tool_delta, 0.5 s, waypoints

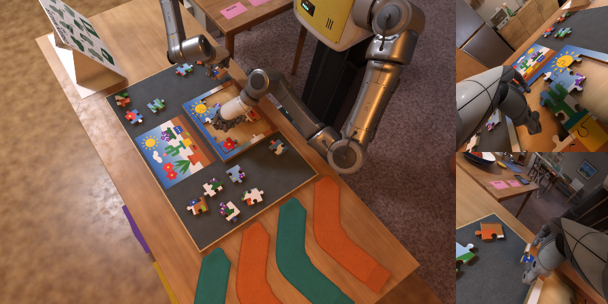R -41 1000 936, -2 100 3, 70 -1 71, 26, tips 15 21 122, 17 78 124, 7 48 68, -11 46 61. L 3 1007 678, 0 100 -1, 93 1 38, 30, tips 14 -19 122, 16 -82 123, 7 -47 80, -11 -44 71. Base. Camera 1896, 0 87 49, 100 0 0

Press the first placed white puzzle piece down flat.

R458485498503503428485t501512497i502487496m500500500r500500500 L367456501500502566501t500500500i500499500m500500500r500500500 B500500500
